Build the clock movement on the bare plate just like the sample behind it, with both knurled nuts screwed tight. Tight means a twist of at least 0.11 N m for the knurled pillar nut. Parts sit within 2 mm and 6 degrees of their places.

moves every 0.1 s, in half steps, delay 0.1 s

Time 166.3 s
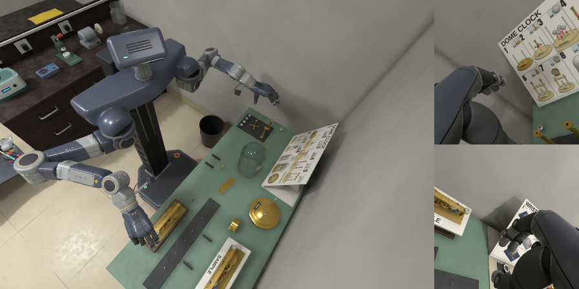C558 R460712282515591462559461429034t514522624i524571625m506571625r490540566l479539559e356681332 L584713451540591495415539535096t515512623i521394624m504394625r487393622l472396602e507702529

hold
hold
hold
hold
hold
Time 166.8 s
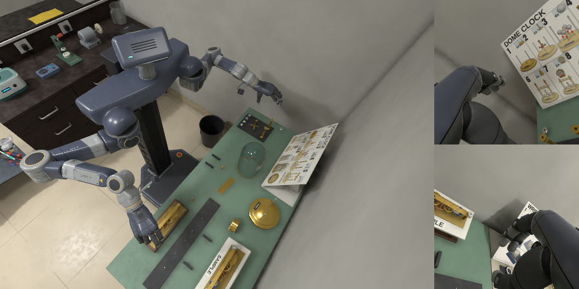C558 R462712282516591463559461429034t514522624i524571625m506571625r490540566l479539559e361681334 L586711451541591496415540535096t515512623i521394624m504394625r487393622l472396602e512702531

hold
hold
hold
hold
hold
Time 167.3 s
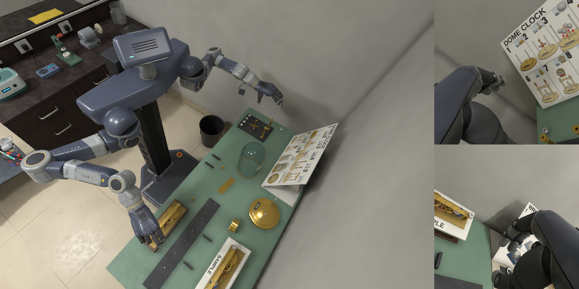C558 R463712283516591463559461429034t514522624i524571625m506571625r490540566l479539559e361681334 L587712451540591496415539535096t515512623i521394624m504394625r487393622l472396602e512702530

Li501500500r500508501l500501501
Li502500500m501500500r500538496l502520507
Li502500500m502500500r502563471l505552498
Lr502553451l507562471
Lr502525452l505540452
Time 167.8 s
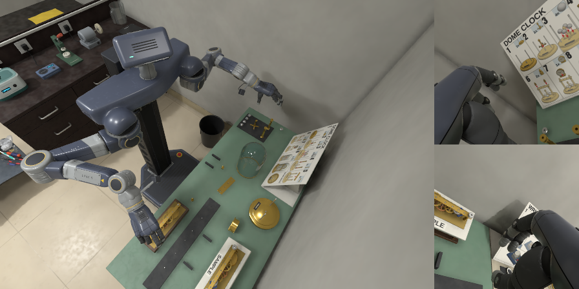C558 R463712283516591463559461429034t514522624i524571625m506571625r490540566l479539559e361681334 L587712451540591496415539535096t515512623i523395624m505394625r488448605l475436607e512702530

Lr501504474l502513464
Ll500500483
Lr500500498l500499496
L507506502501502502500t500492501i500511501m500508500r500500498l500499497
L525516505502508508500t500488501i500515501m500512500
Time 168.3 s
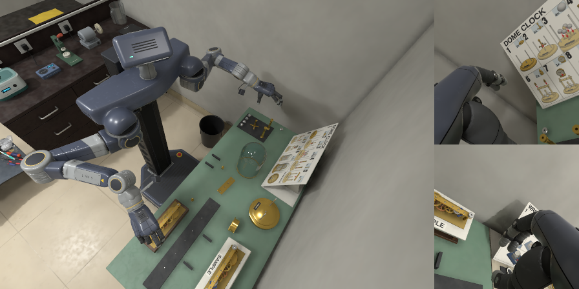C558 R463712283516591463559461429034t514522624i524571625m506571625r490540566l479539559e361681334 L587712451540591496415539536096t515512623i523395624m506394625r490460567l478461561e512702530

L545528505504514513500t500488501i501513500m500512500
L561538507506518519500t500488500i501511500m500512500
L569544508506522521500t500487500i500512500m500512500
L574546509506524521500t500488500i500512500m500512500
L574546509507522523500t500488500i500512500m500512500
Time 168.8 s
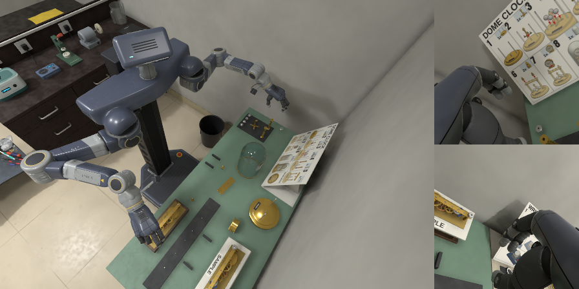C558 R463712283516591463559461429034t514522624i524571625m506571625r490540566l479539559e361681334 L602722453524597495417523551060t515491624i524418625m506415625r490460566l478461560e519701528

L575546507507522523500t500489500i500505500m500511500
L571548506507524523500i500504500m500505500
L561548507507524523500t500498500m500504500
L546556507507518515500t500500499i500502500e544504458
L533574507504508505500t501491498i499506499m500506498r500500498l501500498e524522470
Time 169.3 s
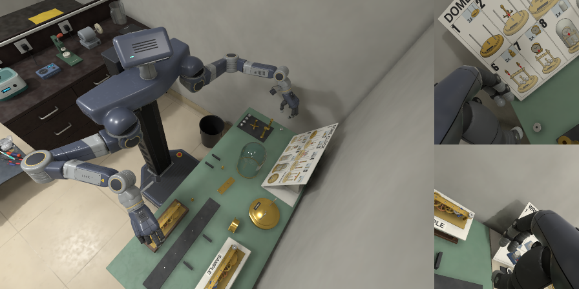C558 R463712283515591463559461429034t514522624i524571625m506571625r490540566l479539559e361681334 L620736454501600499427502569038t515480624i524427625m506427625r490460566l478461560e536700515

L520586504t500497500i500502500m500502500r500499500l501500500e507538481
L507586502t500492499i500504499m500504499r500499498l501500498e497542489
L499572502t499504501i500497500m501497501r500500501l500500501
L499556502
L498536501m500497501
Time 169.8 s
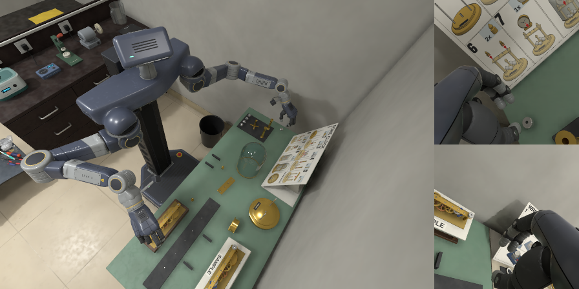C558 R463712283515591462559461429034t514522624i524571625m506571625r490540566l479539559e361681334 L624757455500600500429500570030t515475624i523430625m506429625r490460565l479461559e538709510

L498514501500500500500
hold
hold
hold
L501512502
L501528502
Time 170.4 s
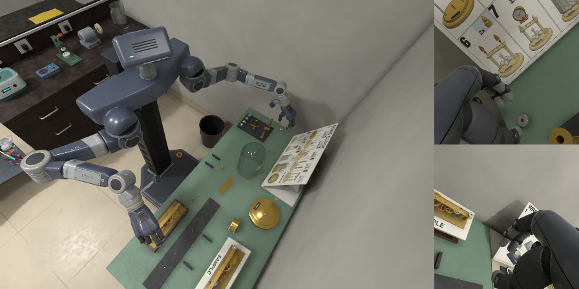C558 R463712283516591463559461429034t514522624i524571625m506571625r490540566l479539559e361681334 L624761455500600500429500570036t515478624i523428625m506428626r490460566l479461560e537712509

L501538502
L501538502
L499534502e501510496
L498524501
L498516501
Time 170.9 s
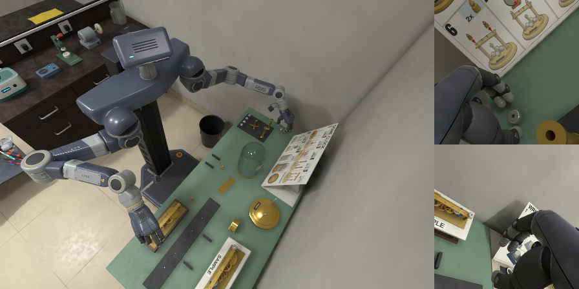C558 R463712283516591463559461429034t514522624i524571625m506571625r490540566l479539559e361681334 L624770455500600500429500570036t515478624i523428625m506428626r490460566l479461560e537716508

L498510501
L498504501
hold
Lt500495500i500503501m500505500
hold
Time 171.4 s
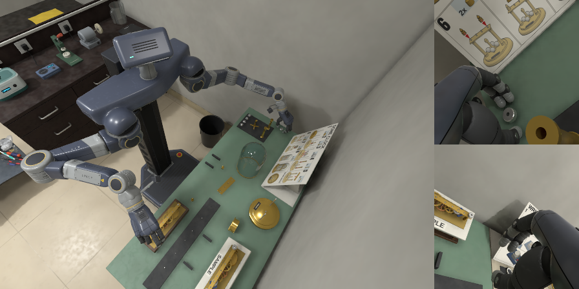C558 R463712283515591463559461429034t514522624i524571625m506571625r490540566l479539559e361681334 L624773455500600500428500570035t515478624i523428625m506428626r490460566l479461560e537717507

Lt500495500i500504500m500506500
Lt500496500i500506500m500506500
Lt500496500i500506500m500506500
Lt500496500i500505500m500506500
Lt500496500i500506500m500506500
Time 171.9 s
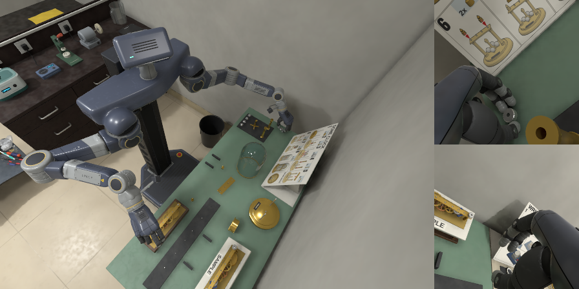C558 R463712283515591463559461429034t514522624i524571625m506571625r490540566l479539559e361681334 L624772455500600500428500570019t515471624i523436626m506437626r490460566l479461560e537717507

Lt500499500i500506500m500501500
Lt500501500i500506500m500500499
Li500507500
Lt501495499i500502499m500504499
Lt501489497i499502498m500506498r500500498l500500498
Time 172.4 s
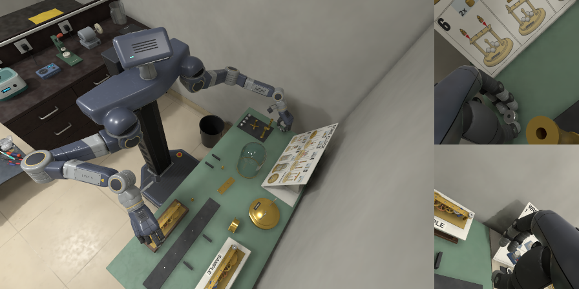C558 R463712283515591463559461429034t514522624i524571625m506571625r490540566l479539559e361681334 L624772455500600500428500570016t515472625i524443626m506439625r490460566l479461560e537717507

Lt501490498m500504499r500500497l501500497
L498498501t501490498i499503499m500504499r500500497
L498488501m500505498r500500497l501499497
L498476501r500500497
L500468500r500500497l500500498
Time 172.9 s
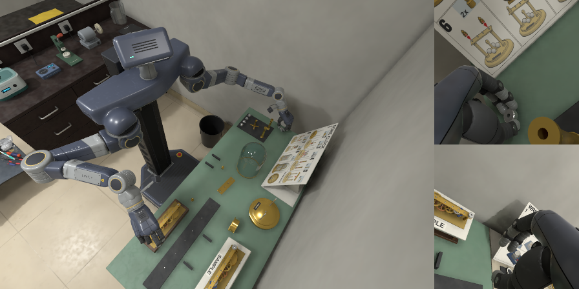C558 R463712283515591463559461429034t514522624i524571625m506571625r490540566l479539559e361681334 L624771455500600500429500570013t515469624i523442626m506440626r490460562l479460556e537716508

L498460501r500500497l500500498
L498442501l500500498
L498424501t500491497i500504498m500506497r500499497l500499498e507462510
L498410501l500499498e510450512
L496402501t500490497
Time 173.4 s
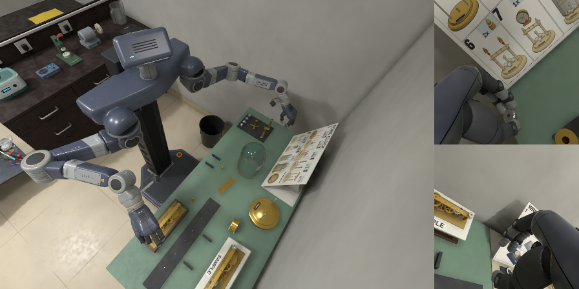C558 R463712283515591462559461429034t514522624i524571625m506571625r490540566l479539559e361681334 L624756455500600500428500570013t515469624i524443625m506440625r490459558l479460553e538710510

L490404501499500496500r500499499l500499499
L484414503500500492500
L476438503501500481500r499498499e471482534
L470458505500500471500
L462474505498500465500
